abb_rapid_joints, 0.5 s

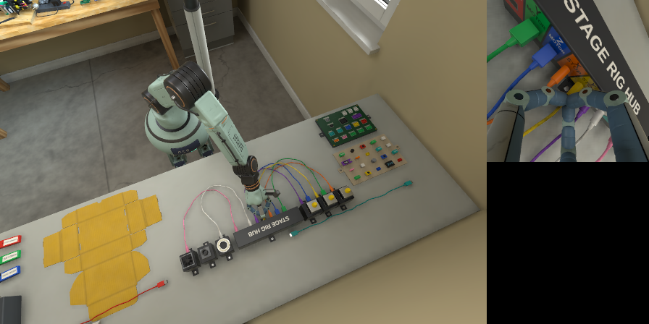R joints -26 35 112 60 -18 28, 540 213 36, 59 4 -80, 32 -93 19, 0, tips 0 -9 134, 4 3 131, -8 6 135. Torso joints 282. Base. Camera 742 89 1019, -42 13 -90, 38 93 -4
MoveAbsJ [-26.0,35.0,112.4,60.2,-17.9,28.5], vmax, fine, tool0;
g_MoveTo 0.0;
Set_thumb [0.0,-8.8,133.7];
Set_index [4.5,2.9,130.9];
Set_middle [-7.9,5.6,134.5];
Set_torso [281.9];
Set_base [0.0,0.0,0.0];

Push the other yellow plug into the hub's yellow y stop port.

MoveAbsJ [-26.1,35.0,112.8,59.3,-18.3,29.6], vmax, fine, tool0;
g_MoveTo 13.7;
Set_thumb [0.0,9.5,118.4];
Set_index [-14.3,-8.1,112.0];
Set_middle [15.8,-8.9,110.1];
Set_base [-0.1,0.0,0.0];
